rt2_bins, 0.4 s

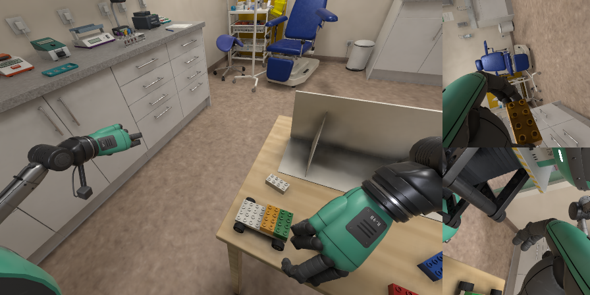R 331 -40 139, 19 44 -88, -92 38 0, 76, tips 15 1 124, 24 92 125, 6 92 125, -10 40 66, -21 39 60. L 494 511 107, 62 56 -55, -67 74 1, 58, tips 15 -10 124, 24 -82 125, 6 -82 125, -10 -43 56, -22 -42 51. Base. Head 20 32. Camera 174 32 489, 68 29 -68, 33 -94 -7

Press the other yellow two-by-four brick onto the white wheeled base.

0 128 128 128 128 128 128 53 128 128 128 128 128 128 128 128 128 128 128 128 128 128 128 128 128 128 128 128 128 141 128 128 128 128 128 128 128 128 128 128 128 128 128 128 128 127 123 127 128 128
